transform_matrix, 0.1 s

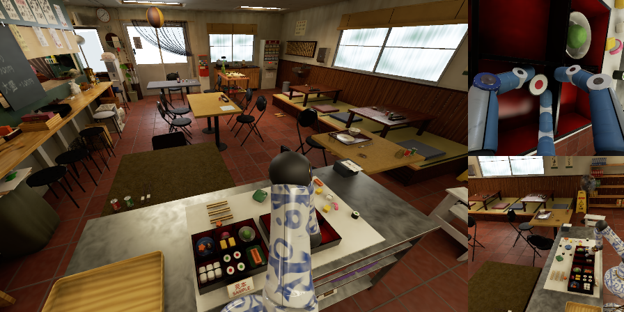R 389 -356 857, 45 -49 -75, -38 -86 33, 31, tips 0 -25 147, 18 10 145, -22 12 147. Base. Camera 24 122 1599, 79 -27 -55, -32 -95 0
matrix: 0.807 -0.384 0.449 0.389 -0.141 -0.863 -0.486 -0.356 0.574 0.329 -0.750 0.857; gripper: 0.031; thumb: 0.000 -0.025 0.147; index: 0.018 0.010 0.145; middle: -0.022 0.012 0.147
base: 0.000 0.000 0.000

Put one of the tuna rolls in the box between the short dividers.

matrix: 0.807 -0.384 0.448 0.389 -0.141 -0.863 -0.486 -0.356 0.573 0.329 -0.750 0.858; gripper: 0.035; thumb: 0.000 -0.027 0.147; index: 0.020 0.012 0.145; middle: -0.024 0.013 0.147
